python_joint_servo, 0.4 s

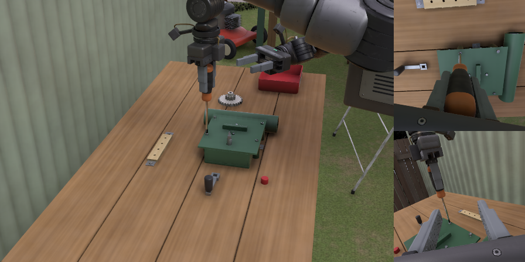R joints 49 55 -91 110 17 15 -125, 499 -124 192, 40 92 0, 92 -40 1, 54. L joints 105 8 -112 95 -70 15 -2, 513 72 202, -3 1 -100, 3 -100 -1, 29. Torso joints 803. Base. Camera -101 1060 721, 48 -73 -49, -84 -54 -1
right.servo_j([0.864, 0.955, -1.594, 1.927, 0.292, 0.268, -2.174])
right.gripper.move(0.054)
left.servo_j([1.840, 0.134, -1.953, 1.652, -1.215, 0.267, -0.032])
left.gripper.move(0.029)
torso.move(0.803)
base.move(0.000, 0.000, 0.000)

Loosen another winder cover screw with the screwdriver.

right.servo_j([0.865, 0.955, -1.594, 1.929, 0.291, 0.267, -2.172])
left.servo_j([1.814, 0.166, -1.905, 1.673, -1.230, 0.224, 0.864])
left.gripper.move(0.000)
torso.move(0.802)
